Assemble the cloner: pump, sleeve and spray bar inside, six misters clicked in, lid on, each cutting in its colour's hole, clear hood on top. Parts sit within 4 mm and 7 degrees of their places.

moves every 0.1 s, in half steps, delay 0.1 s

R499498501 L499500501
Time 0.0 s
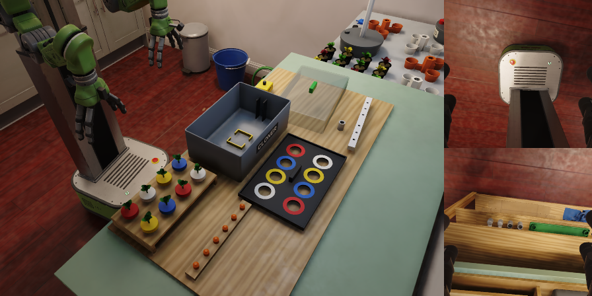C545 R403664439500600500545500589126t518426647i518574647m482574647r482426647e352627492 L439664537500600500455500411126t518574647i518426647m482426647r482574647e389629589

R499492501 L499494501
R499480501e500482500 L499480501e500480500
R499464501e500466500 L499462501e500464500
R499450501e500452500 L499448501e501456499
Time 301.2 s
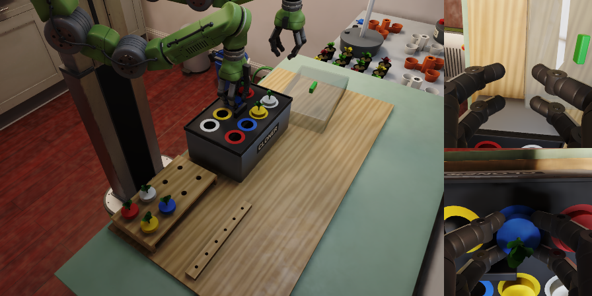C545 R502662461500600500558500582023t519481646i518520646m482521647r482480646e428624463 L547649508500600500586500449025t519520646i518480646m482479646r482521646e477606533

Rt500502499i500497499m500496499r500503499
R497500500t500499500i500501500m500501500r500499500
Rt500499500i500501500r500499500
Rt500499500i500502500m500502500r500499500
R497496500t500498500i500502500m500502500r500498500
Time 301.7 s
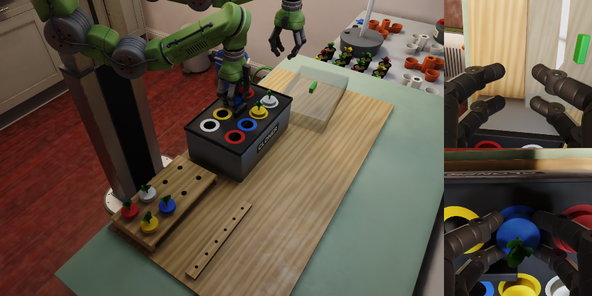C545 R501662461500600500558500582027t519479647i518522647m482522647r482478647e428624463 L547649507500600500586500449025t519520646i518480646m482479646r482521646e477606533

R497472500t500494500i500506500m500506500r500494500
R494444497t500493500i500506500m500506500r500494500
R485428478t500496500i500504500m500504500
R471432453m500501500
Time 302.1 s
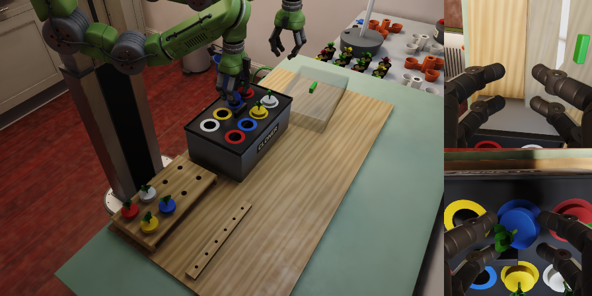C545 R501655460500600500558500582039t519472647i518527647m482528647r482473647e429620463 L547649507500600500586500449025t519520646i518480646m482479646r482521646e477606533

R458456427
R448484411
R446500403
R446504403
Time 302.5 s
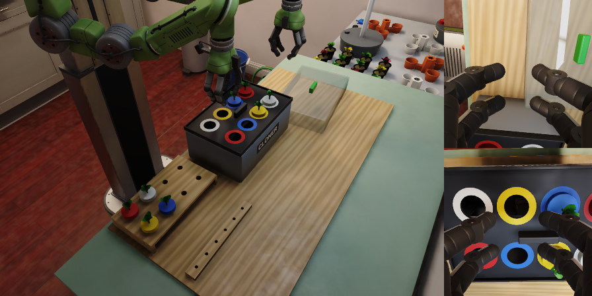C545 R493647445501600500558500582040t519472647i518528647m482528647r482472647e423613459 L547648507500600500586500449025t519520646i518480646m482479646r482521646e477606533

R446510403
R447516404
R447524407
R448528408
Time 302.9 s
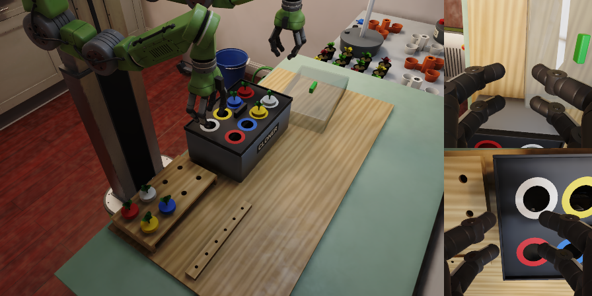C545 R482650424501600500558499582040t519472647i518528647m482528647r482472647e416614453 L547649507500600500586500449025t519520646i518480646m482479646r482521646e477606533

R448532408
R448536408
R450536410
R448536411
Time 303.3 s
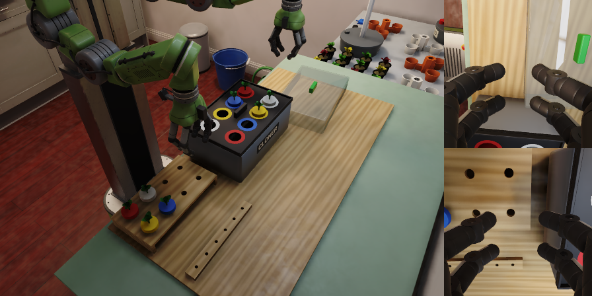C545 R471657405500600501558499582040t519472647i518528647m482528647r482472647e412618448 L547648507500600500586500449025t519520646i518480646m482479646r482521646e477606533

R448536411
R451536411
R450536410
R452538415
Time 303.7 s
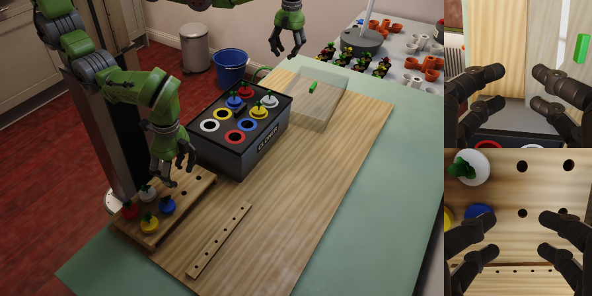C545 R462664388500600501558499582040t519472647i518528647m482528647r482472647e410622441 L547648507500600500586500449025t519520646i518480646m482479646r482521646e477606533

R467546443
R484554474
R494550494
R499536501
